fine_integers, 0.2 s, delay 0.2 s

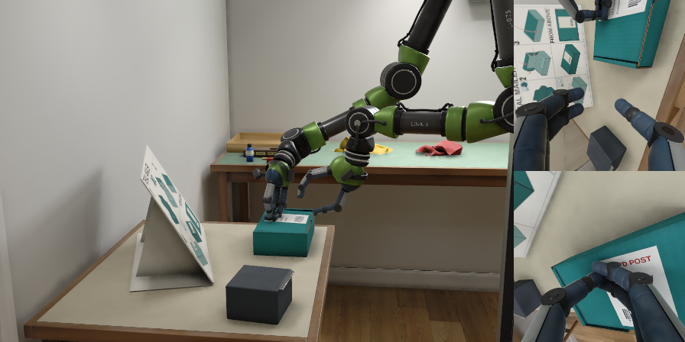R 570 -7 78, 15 40 -91, -32 -85 -42, 0, tips 0 0 142, 12 -1 144, -12 2 144. L 448 137 164, 77 -1 -64, -64 0 -77, 40, tips 0 29 146, 12 -28 146, -12 -28 146. Base. Camera 322 1608 583, 17 -96 -23, -99 -17 -2
57037,-663,7788,-26647,4828,-1037,0,0,-15,14199,1152,-90,14410,-1151,174,14373,44839,13690,16381,-16943,17075,-8030,3968,0,2899,14550,1151,-2795,14627,-1151,-2764,14626,0,0,0

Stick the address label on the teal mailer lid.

57470,-3617,7328,-26694,4863,-1023,0,0,1840,12977,1152,-1494,13620,-1152,-1098,13737,44898,13678,16348,-16950,17082,-8025,3983,0,2825,14542,1151,-2733,14622,-1152,-2699,14619,-9,-7,-1
